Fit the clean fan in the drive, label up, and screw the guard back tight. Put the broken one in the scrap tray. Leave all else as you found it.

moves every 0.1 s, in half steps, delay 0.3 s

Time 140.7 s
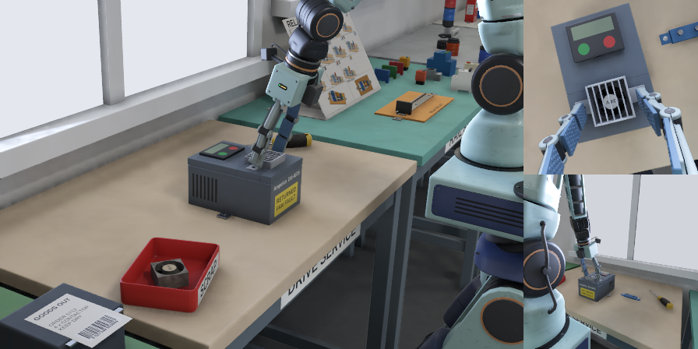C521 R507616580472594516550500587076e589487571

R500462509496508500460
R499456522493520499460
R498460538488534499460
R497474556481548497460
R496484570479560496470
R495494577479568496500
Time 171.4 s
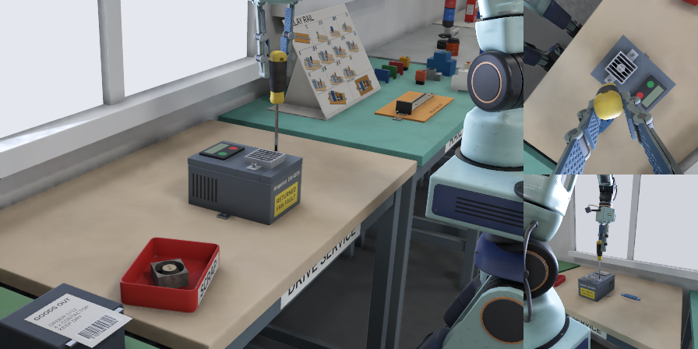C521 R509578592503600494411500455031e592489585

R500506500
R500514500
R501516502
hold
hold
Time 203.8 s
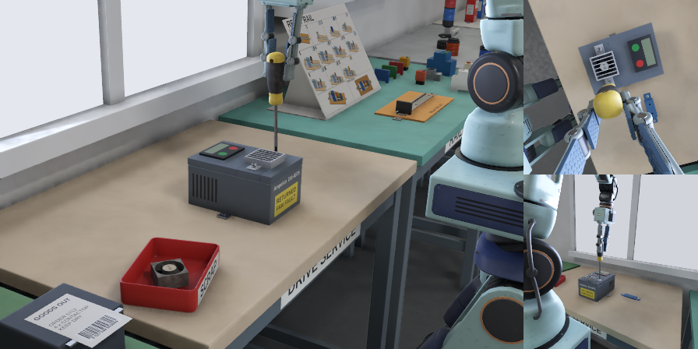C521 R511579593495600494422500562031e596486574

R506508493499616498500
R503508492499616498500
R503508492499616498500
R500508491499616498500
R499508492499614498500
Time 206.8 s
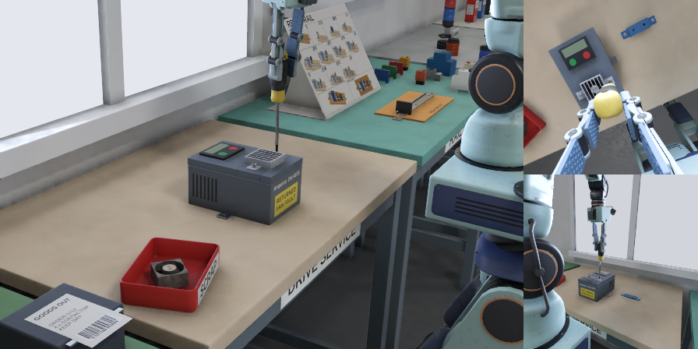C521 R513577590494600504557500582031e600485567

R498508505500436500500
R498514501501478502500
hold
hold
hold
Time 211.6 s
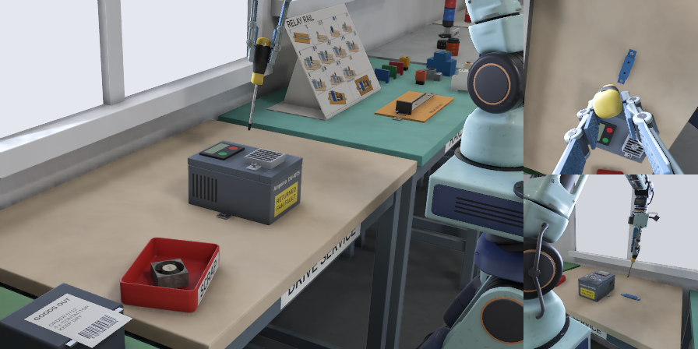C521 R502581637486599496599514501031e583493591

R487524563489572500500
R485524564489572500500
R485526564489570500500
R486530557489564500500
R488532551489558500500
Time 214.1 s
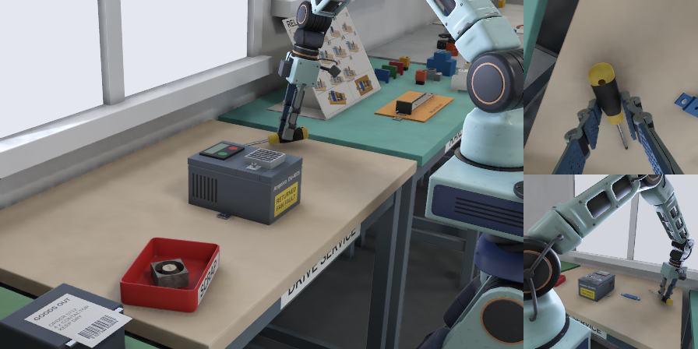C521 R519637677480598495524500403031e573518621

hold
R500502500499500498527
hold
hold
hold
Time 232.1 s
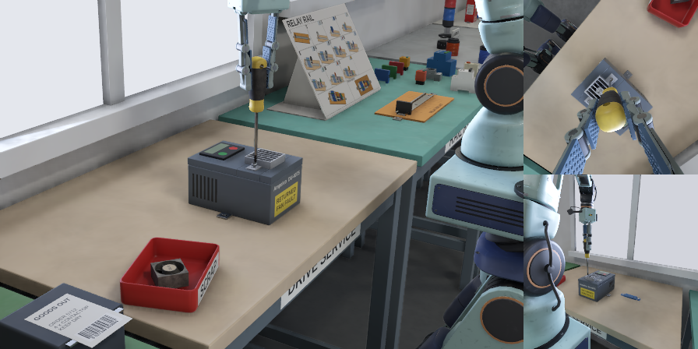C521 R500578572500600500413500451031e586488570

R502498499
R500506500
R500514500
R500514500
hold
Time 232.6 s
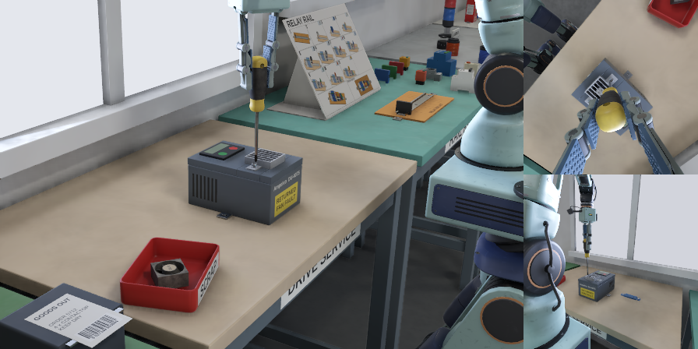C521 R500578572500600500413500451031e586488570

hold
R497506499
R496498500
R497496499
R500498500
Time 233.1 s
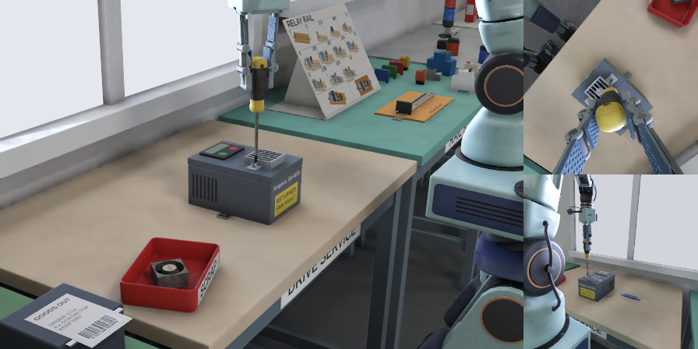C521 R500578572500600500413500451031e586488570

R500506500
R500514500
R500514500
hold
hold
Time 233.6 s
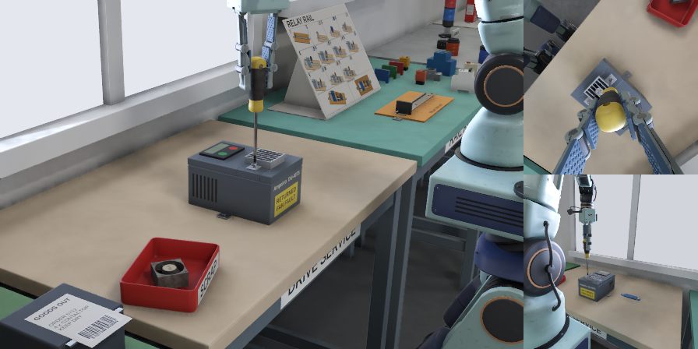C521 R500578572500600500413500451031e586488570

R501506502
R505498502
R505496502
R503498501
R500508500
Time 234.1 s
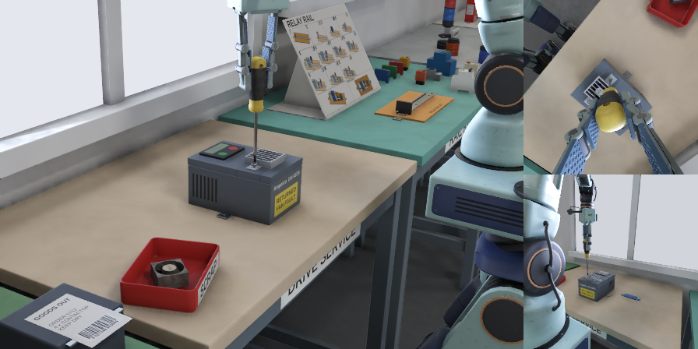C521 R500578572500600500413500451031e586488570

R500514500
R500510500
hold
hold
hold
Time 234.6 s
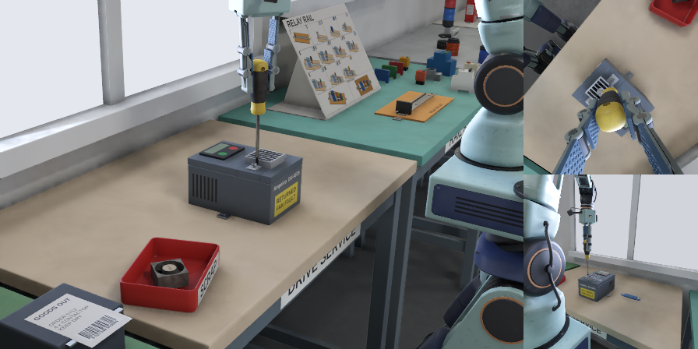C521 R501580572500600501413501451031e586488570

R500490500
R498480501498500501500
R495482502496500500500
R491492504494500496500
R489500500
R491504495
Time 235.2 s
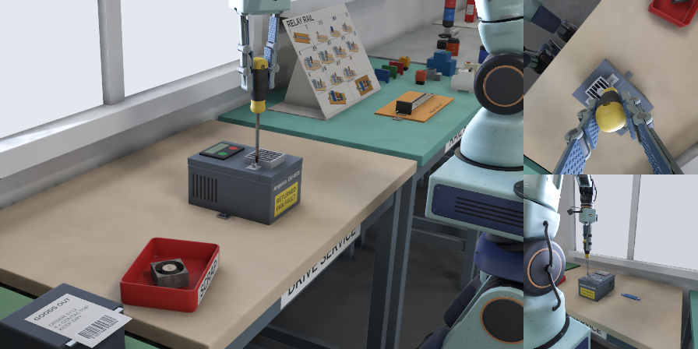C521 R501578572500600500413500451031e586488570

R498504495
R499504498
R500510500
R500516500
R500512500
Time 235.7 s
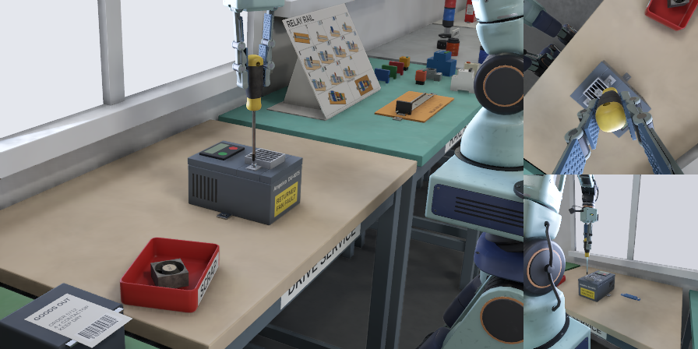C521 R499578572502600497413500451031e583489571

hold
hold
R499508503500548500500
R497508503500596500500
R497508503501614502500
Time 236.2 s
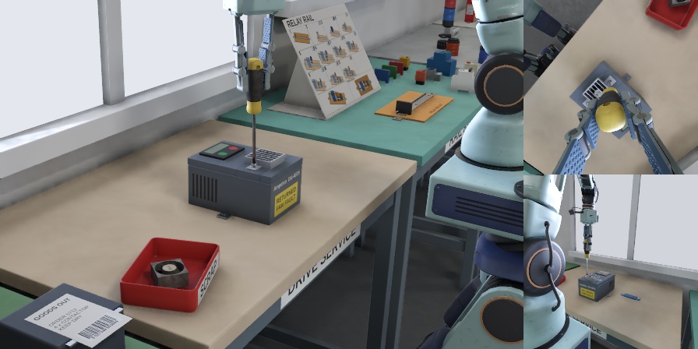C521 R499579572502600497413500451031e583489571

R499508503501616502500
R499508503501616502500
R497508503501616502500
R497508503501618502500
R499508503501608502500
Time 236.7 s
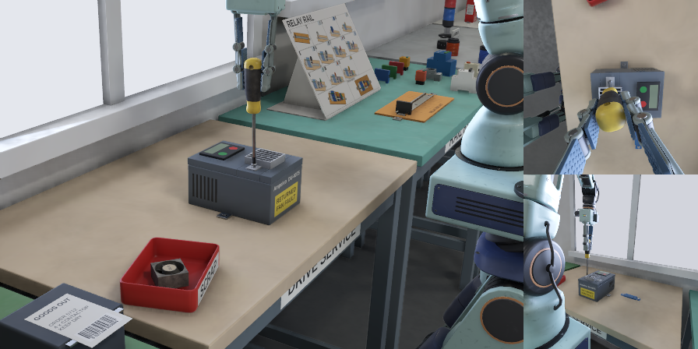C521 R499579573499600497407501537031e584488570

R499508503501568502500
R499508503501524502500
hold
hold
R500508500503546501500
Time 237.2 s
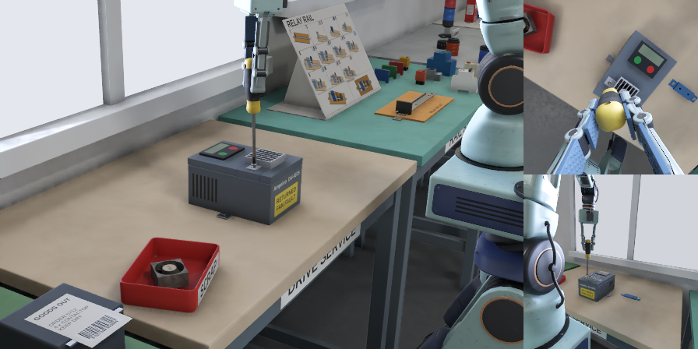C521 R499579573497600498466501594031e586488567

R504508498503590501500
R504508498503604501500
R502508499500606500500
R502508499500608500500
R501508497500608500500
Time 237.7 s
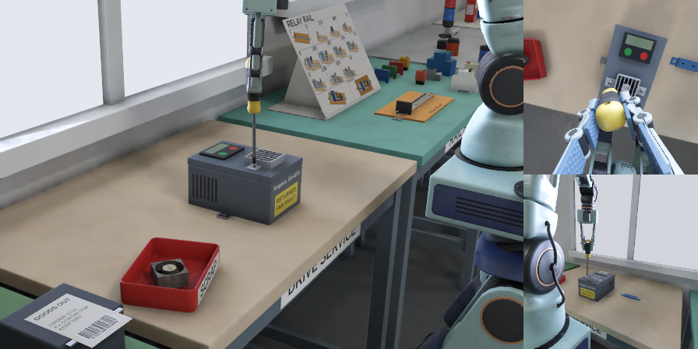C521 R500579573497600501509500600031e587487566

R501508497501606502500
R499508498501606502500
R499508498498606501500
R499508498498608501500
R498508496501608502500
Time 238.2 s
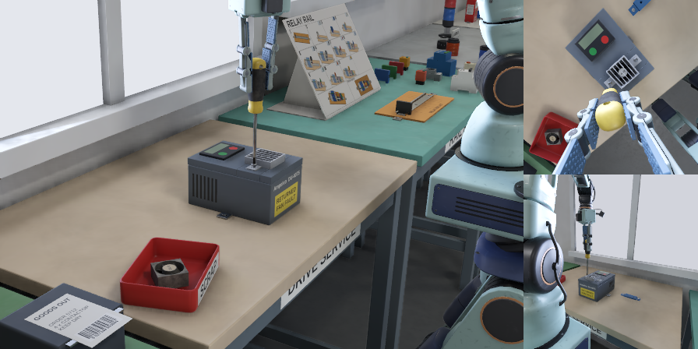C521 R500579572499600504589499546031e586487565

R497508497501606502500
R497508497501606502500
R497508497501606502500
R497508499501608502500
R496508500501600502500
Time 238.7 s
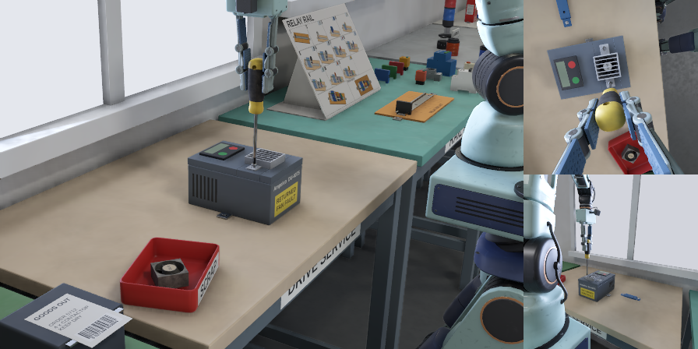C521 R500579572502600503586499449031e584488563

R496508502500562500500
R498508501500522500500
hold
hold
R500496500500472500500
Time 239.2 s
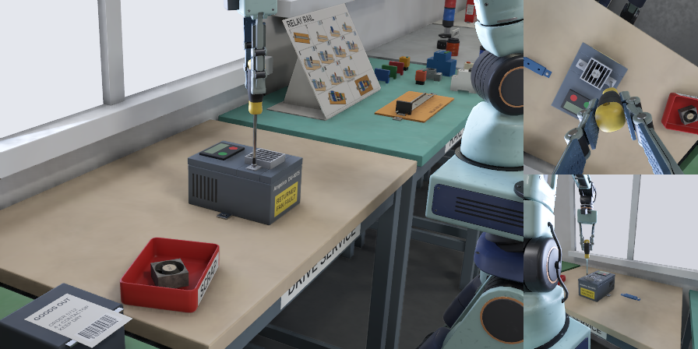C521 R499579572504600501526500403031e582489562

R501486502500440500500
R503486501500412500500
R503494501500392500500
R501500502500384500500
R502502504498384501500
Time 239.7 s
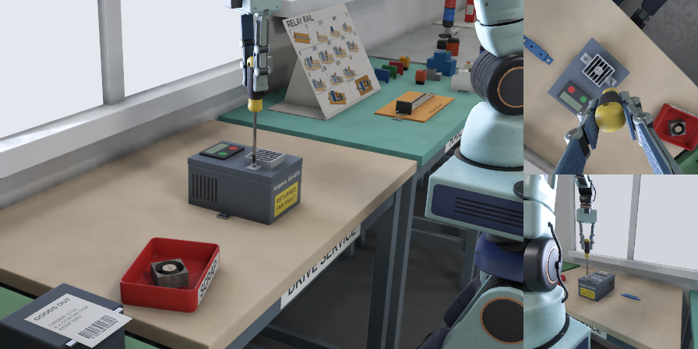C521 R500578572503600502554500416031e583489562

R502500504498382501500
R501500502500382500500
R500500500500382500500
R499500503500382500500
R499500503500382500500
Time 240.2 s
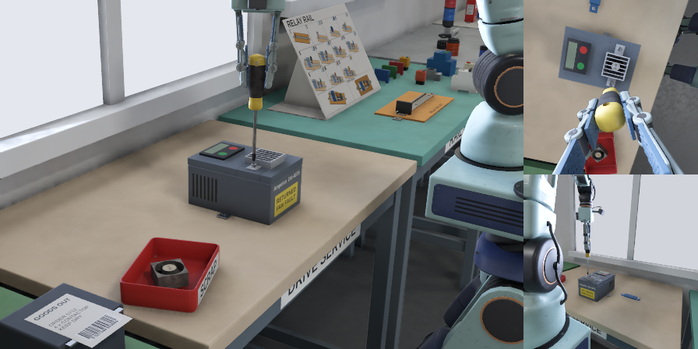C521 R500578572499600503600500510031e586488564

R498500501500382500500
R498500501500382500500
R496502502500384500500
R496502502500382500500
R497500499500382500500
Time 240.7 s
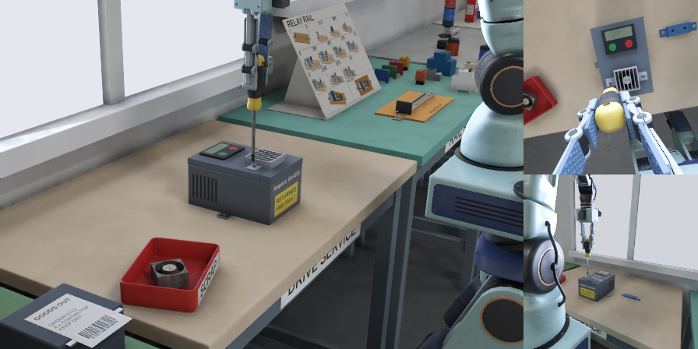C521 R500578573496600501535500594031e588487566

R497500499500380500500
R498500501500382500500
R497500499500382500500
R499500498500382500500
R499502498500382500500
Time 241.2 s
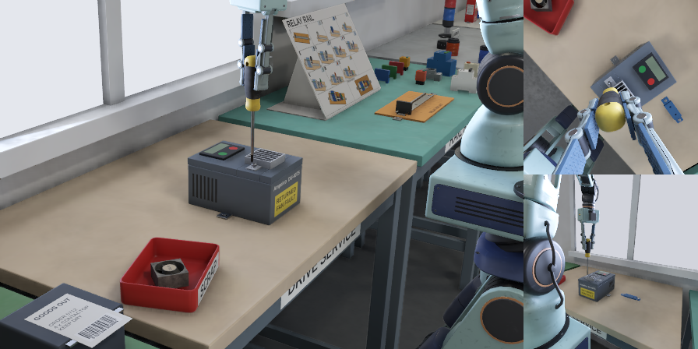C521 R499578573497600497430500572031e586488568

R499502498500390500500
R501508497500430500500
R502514499
R500514500500496500500
hold
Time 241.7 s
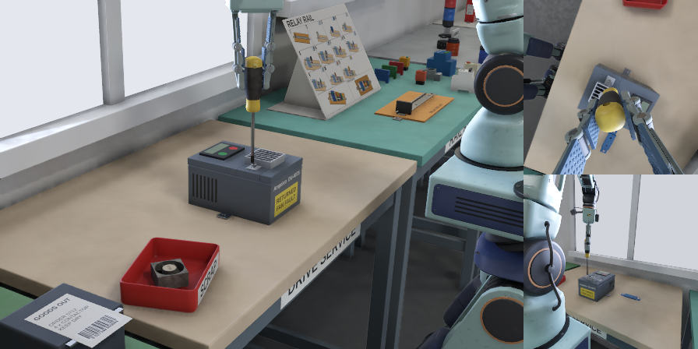C521 R499579572501600497403500476031e584489571

hold
hold
R502506499
R502498499
hold
